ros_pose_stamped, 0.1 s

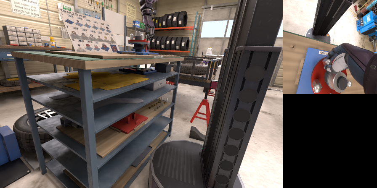R 385 -185 984, 27 -26 -93, -67 64 -38, 16, tips 11 25 104, 20 54 105, 5 52 104, -8 35 48, -18 35 43. Base. Camera 131 707 891, 28 -91 -30, -95 -31 5
pose: {position: {x: 0.3846, y: -0.1845, z: 0.9842}, orientation: {x: -0.387, y: 0.902, z: -0.178, w: 0.073}}
gripper: {position: 0.0162}
thumb: {thumb_x: 0.0112, thumb_y: 0.0246, thumb_z: 0.1043}
index: {index_x: 0.0204, index_y: 0.0543, index_z: 0.1050}
middle: {middle_x: 0.0049, middle_y: 0.0525, middle_z: 0.1045}
ring: {ring_x: -0.0081, ring_y: 0.0348, ring_z: 0.0482}
little: {little_x: -0.0183, little_y: 0.0350, little_z: 0.0433}
base: {forward: 0.0000, left: 0.0000, turn_left: 0.000}

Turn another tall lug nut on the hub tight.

pose: {position: {x: 0.3831, y: -0.1839, z: 0.9846}, orientation: {x: -0.323, y: 0.926, z: -0.182, w: 0.065}}
gripper: {position: 0.0212}
thumb: {thumb_x: 0.0117, thumb_y: 0.0216, thumb_z: 0.1043}
index: {index_x: 0.0203, index_y: 0.0573, index_z: 0.1049}
middle: {middle_x: 0.0049, middle_y: 0.0565, middle_z: 0.1044}
ring: {ring_x: -0.0081, ring_y: 0.0336, ring_z: 0.0481}
little: {little_x: -0.0179, little_y: 0.0342, little_z: 0.0438}
